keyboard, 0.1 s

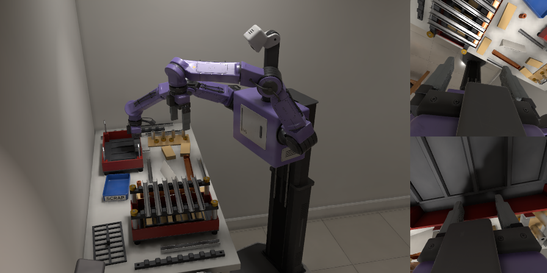R -359 1035 1895, -1 100 0, -19 -1 98, 65. L -103 695 1461, 1 100 0, -49 0 87, 94. Base. Camera 1975, 0 46 89, 100 1 0

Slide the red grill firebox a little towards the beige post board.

R> w1
